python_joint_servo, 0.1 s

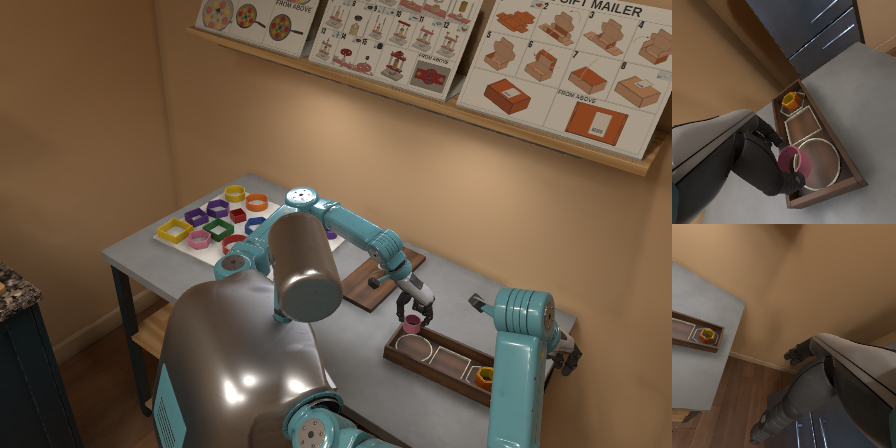R joints 145 63 -67 97 95 -115 35, 436 -363 390, 0 0 -100, 100 0 0, 96, tips 15 -12 123, 21 106 124, 4 106 125. L joints 113 40 -89 115 79 -62 34, 522 68 102, -1 1 -100, -71 70 1, 25, tips 16 -18 125, 15 -72 125, 6 -44 63. Torso joints 168. Base. Camera -190 -759 1110, 40 72 -56, 89 -45 6
right.servo_j([2.536, 1.107, -1.171, 1.696, 1.658, -2.014, 0.613])
right.gripper.move(0.096)
right.move_thumb(0.015, -0.012, 0.123)
right.move_index(0.021, 0.106, 0.124)
right.move_middle(0.004, 0.106, 0.125)
left.servo_j([1.972, 0.696, -1.547, 1.999, 1.372, -1.088, 0.602])
left.gripper.move(0.025)
left.move_thumb(0.016, -0.018, 0.125)
left.move_index(0.015, -0.072, 0.125)
left.move_middle(0.006, -0.044, 0.063)
torso.move(0.168)
base.move(0.000, 0.000, 0.000)

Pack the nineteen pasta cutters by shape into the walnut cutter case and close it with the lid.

right.servo_j([2.534, 1.108, -1.172, 1.699, 1.659, -2.012, 0.616])
left.servo_j([1.949, 0.639, -1.576, 1.980, 1.306, -1.060, 0.643])
left.gripper.move(0.009)
left.move_thumb(0.017, -0.030, 0.123)
left.move_index(0.017, -0.062, 0.123)
left.move_middle(0.006, -0.045, 0.063)
